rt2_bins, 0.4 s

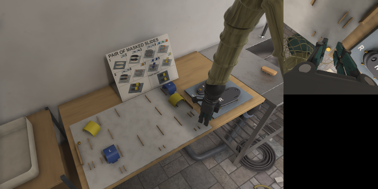R 384 -519 51, 0 0 -100, -20 -98 0, 28. Base. Camera 392 133 853, 33 -62 -71, -91 -41 -7

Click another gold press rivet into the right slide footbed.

0 128 130 117 128 128 128 191 128 128 128
